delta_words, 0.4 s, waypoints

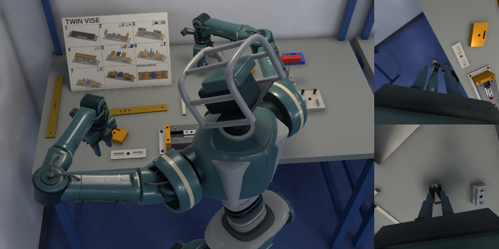R 56 1363 1542, 1 100 -1, 29 1 96, 19. L -285 1234 977, 0 100 1, 63 -1 78, 39. Base. Camera 1409, 0 75 66, 100 1 0

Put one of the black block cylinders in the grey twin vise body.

R left 23 up 27 near 85 ccw 38 close 10 L near 1 tipaway 0 B500500500
